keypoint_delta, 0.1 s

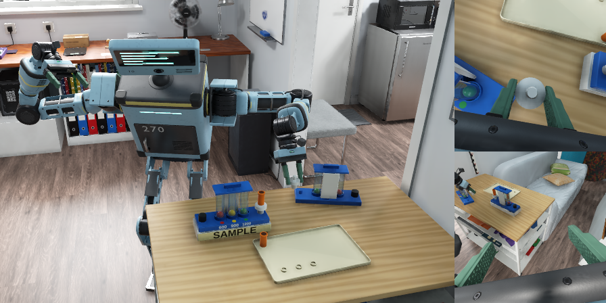R -569 552 1614, 64 42 -64, -59 -25 -76, 110. L 258 867 1462, 16 83 -53, -96 1 -29, 40. Base. Camera 975, 0 46 89, 100 -1 0

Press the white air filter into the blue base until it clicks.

R500500500500500500500500500 L525517536508502505486502496
